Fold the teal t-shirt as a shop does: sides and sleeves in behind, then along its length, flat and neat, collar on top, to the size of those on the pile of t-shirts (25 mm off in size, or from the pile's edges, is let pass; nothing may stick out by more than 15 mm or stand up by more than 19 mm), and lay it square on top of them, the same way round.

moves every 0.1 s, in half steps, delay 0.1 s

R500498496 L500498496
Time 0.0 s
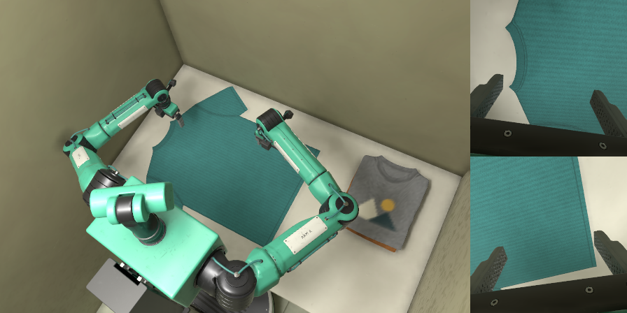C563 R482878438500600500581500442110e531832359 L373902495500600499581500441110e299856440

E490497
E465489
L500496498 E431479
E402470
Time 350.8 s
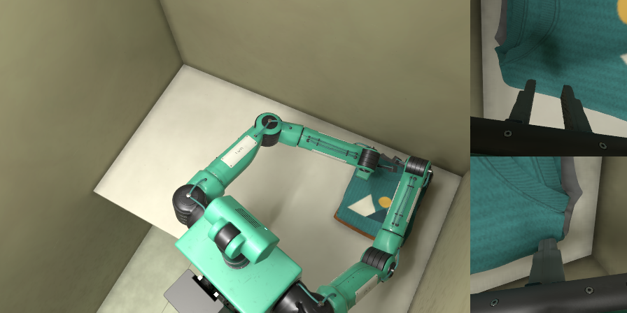C563 R627929419533594513542473586000e565893331 L573920431514596524452527416032e478850445

R497514497
R497510494500500497500
R499508493499500496500
R497504491
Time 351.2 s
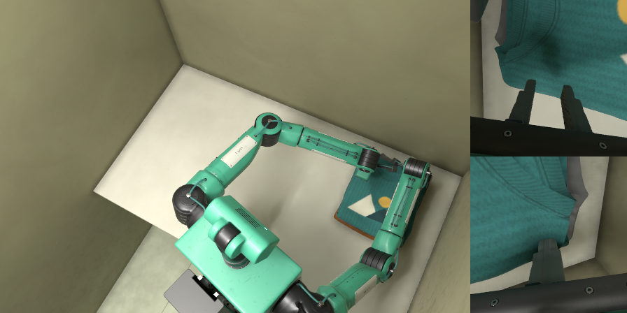C563 R627933418534593513542473587000e565894331 L573920431514596524452527416032e478850445

R497500491
R496498490
R496498487499500499500
R497498486
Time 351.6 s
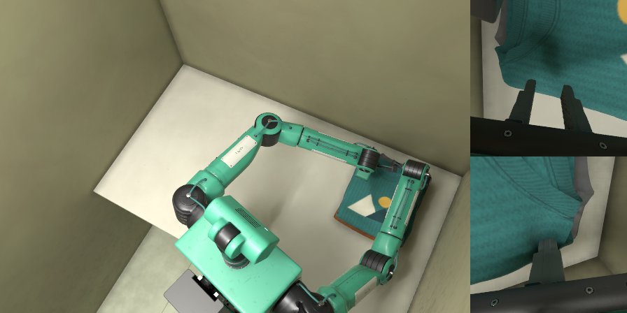C563 R627933417535593512542473587000e565896329 L573920431514596524452527416032e478850445

R497498486
R496498487
R497498489
R497498491
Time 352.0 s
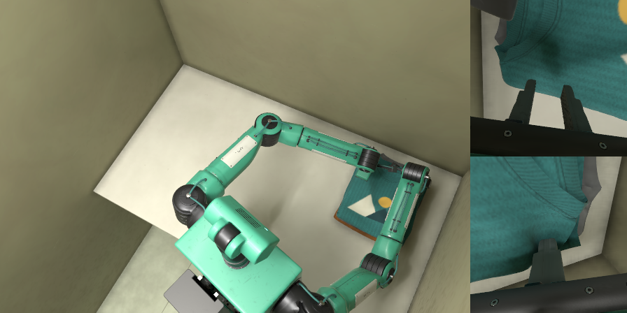C563 R627934414535593512542473587000e565897327 L573920431514596524452527416032e478850445

R497498494
hold
R497498497
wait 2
R499498501
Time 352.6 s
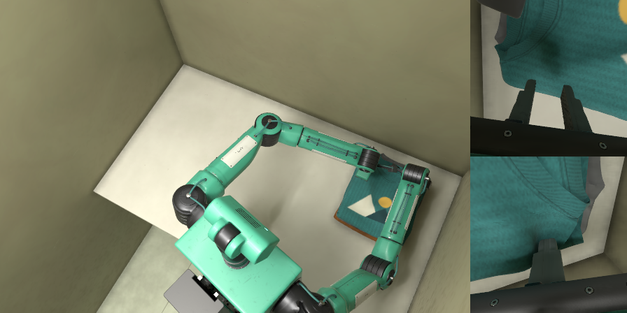C563 R626934413535593512542473587000e565898325 L573920431514596524452527416032e478850445

R500498503
R500498503
R501498504
R500496506
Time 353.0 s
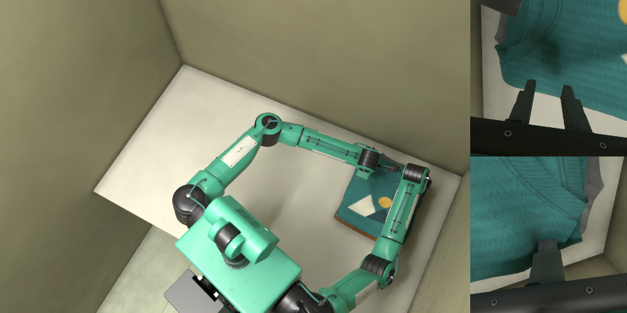C563 R627934413535593512542474587000e565898326 L573920431514596524452527416032e478850445

R500496506
R501498507
R501498507
R501498507
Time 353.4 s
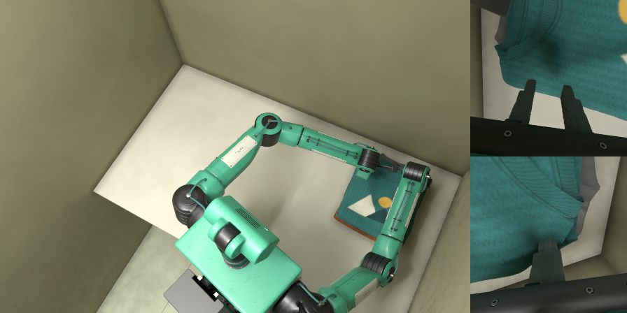C563 R627934415535593512542474587000e565896328 L573920431514596524452527416032e478850445

R503498506
R503496506
R503496509
R501496510
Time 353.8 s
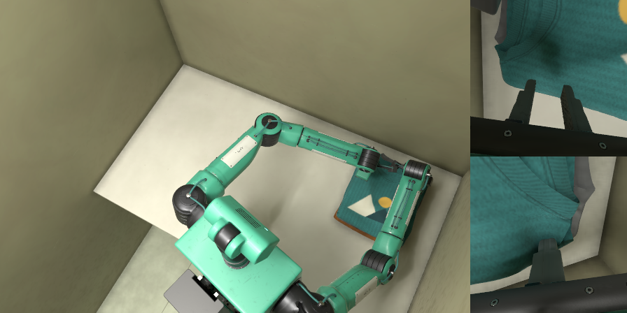C563 R628934417535593512542473587000e565895329 L573920431514596524452527416032e478850445

R501496510500500497500
R503498511
R503498511
hold
